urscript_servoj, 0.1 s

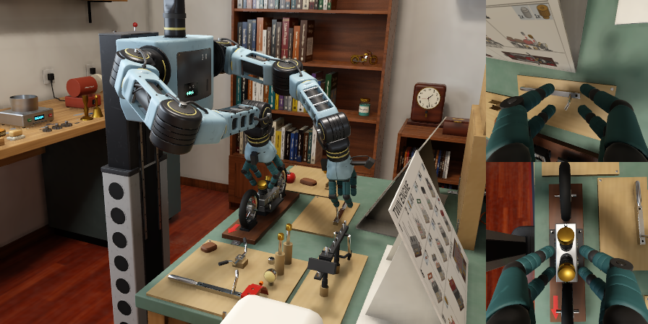R joints 70 39 -91 124 71 -66 85, 339 -19 919, 0 38 -93, 100 -1 0, 35, tips 19 -25 131, 19 25 131, -19 26 131, -19 -26 131. L joints 83 -7 -109 45 -99 82 -33, 564 16 891, 14 31 -94, 4 -95 -31, 36, tips 19 26 131, 19 -26 131, -19 -25 131, -19 25 131. Torso joints 738. Base. Camera 803 -1242 1370, -38 88 -29, 91 40 2
servoj([1.2132, 0.6892, -1.5830, 2.1598, 1.2412, -1.1525, 1.4823]) # right
rq_move(176) # right
set_thumb([0.019, -0.025, 0.131]) # right
set_index([0.019, 0.025, 0.131]) # right
set_middle([-0.019, 0.026, 0.131]) # right
set_ring([-0.019, -0.026, 0.131]) # right
servoj([1.4488, -0.1302, -1.9017, 0.7844, -1.7303, 1.4311, -0.5746]) # left
rq_move(174) # left
set_thumb([0.019, 0.026, 0.131]) # left
set_index([0.019, -0.026, 0.131]) # left
set_middle([-0.019, -0.025, 0.131]) # left
set_ring([-0.019, 0.025, 0.131]) # left
set_torso([0.738])
set_base([0.000, 0.000, 0.0000])

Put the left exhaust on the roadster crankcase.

servoj([1.2428, 0.7305, -1.5520, 2.1980, 1.2952, -1.1782, 1.4624]) # right
rq_move(177) # right
set_base([0.000, 0.000, -0.0002])
